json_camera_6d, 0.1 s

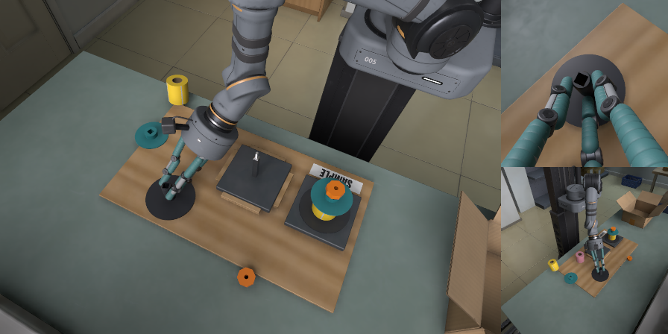R -177 45 713, -57 67 47, -76 -64 -1, 28. Camera 687, 3 -52 -85
{"arm": {"position": [-0.177, 0.045, 0.713], "rotation": [-0.296, 0.361, -0.884, -0.764, -0.645, -0.008], "gripper": 0.028}}

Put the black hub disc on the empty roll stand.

{"arm": {"position": [-0.176, 0.037, 0.704], "rotation": [-0.298, 0.361, -0.884, -0.765, -0.644, -0.005], "gripper": 0.000}}
